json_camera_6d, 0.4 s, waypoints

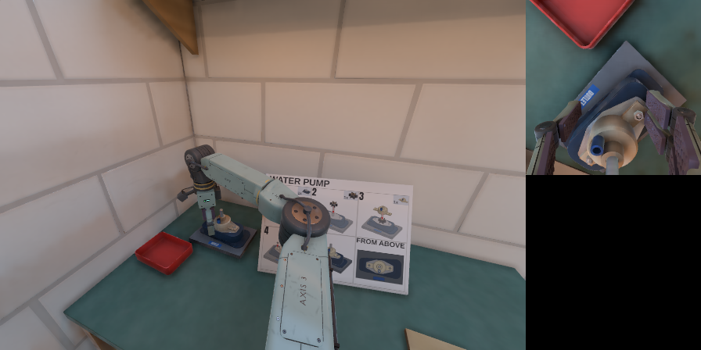R -185 169 709, 0 90 44, -32 -42 85, 76. Base. Camera 544, 0 -90 -44
{"arm": {"position": [-0.185, 0.169, 0.709], "rotation": [-0.949, 0.140, -0.284, -0.316, -0.422, 0.850], "gripper": 0.076}, "base": [0.000, 0.000, 0.000]}

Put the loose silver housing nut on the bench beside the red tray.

{"arm": {"position": [-0.193, 0.151, 0.730], "rotation": [-0.949, 0.139, -0.284, -0.316, -0.422, 0.850], "gripper": 0.036}, "base": [0.000, 0.000, -0.001]}
